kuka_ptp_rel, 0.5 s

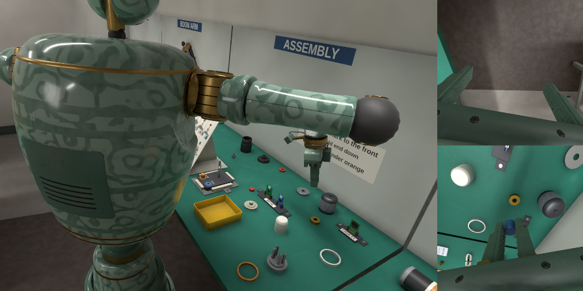R joints 81 105 -96 123 99 -93 152, 263 -530 163, -4 -20 -98, 98 -21 0, 17. L joints 71 76 -74 112 114 -103 91, 401 400 180, 0 1 -100, -42 91 1, 110. Torso joints 371. Base. Camera -535 -384 623, 88 19 -44, 25 -97 8

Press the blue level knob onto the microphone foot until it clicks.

R: PTP_REL {A1 -3.34, A2 -16.58, A3 4.02, A4 12.10, A5 -2.67, A6 -7.74, A7 6.43}
R: GRIP(7.6)
L: PTP_REL {A1 -0.07, A2 -0.06, A3 -0.03, A4 -0.11, A5 -0.07, A6 0.09, A7 -0.09}
